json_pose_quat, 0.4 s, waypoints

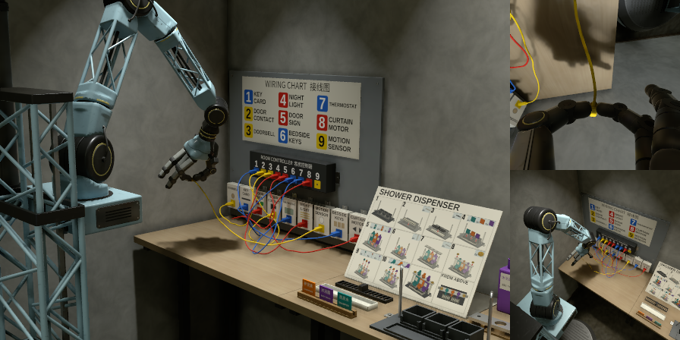R 569 150 234, -5 44 -90, -97 20 15, 6, tips 0 -18 157, 30 94 176, 0 12 159, -30 99 175. Base. Camera -884 -1632 700, 69 70 -18, 71 -70 0
{"arm": {"position": [0.569, 0.150, 0.234], "rotation": [0.119, -0.604, 0.764, 0.193], "gripper": 0.006, "thumb": [0.000, -0.018, 0.157], "index": [0.030, 0.094, 0.176], "middle": [0.000, 0.012, 0.159], "ring": [-0.030, 0.099, 0.175]}, "base": [0.000, 0.000, 0.000]}

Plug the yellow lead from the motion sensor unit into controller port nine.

{"arm": {"position": [0.602, 0.067, 0.258], "rotation": [0.143, -0.445, 0.864, 0.190], "gripper": 0.000, "thumb": [0.000, -0.002, 0.148], "middle": [0.000, -0.013, 0.143], "ring": [-0.030, 0.096, 0.176]}}
